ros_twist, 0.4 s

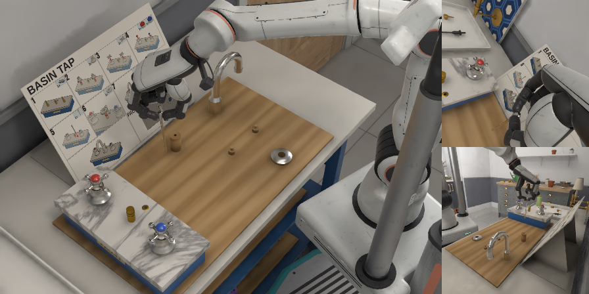R 442 392 219, 0 -1 -100, 65 76 -1, 0, tips 24 51 154, 27 79 157, 9 64 89, -15 61 80, -31 60 72. Camera -523 920 1352, 54 -39 -75, -58 -82 1

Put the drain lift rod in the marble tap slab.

twist: {linear: {x: -0.150, y: 0.173, z: 0.025}, angular: {x: -0.01, y: 0.00, z: -0.01}}
gripper: {position: 0.000}
thumb: {thumb_x: 0.000, thumb_y: 0.000, thumb_z: 0.000}
index: {index_x: 0.000, index_y: 0.000, index_z: 0.000}
middle: {middle_x: 0.000, middle_y: 0.000, middle_z: 0.000}
ring: {ring_x: 0.000, ring_y: 0.000, ring_z: 0.000}
little: {little_x: 0.000, little_y: 0.000, little_z: 0.000}
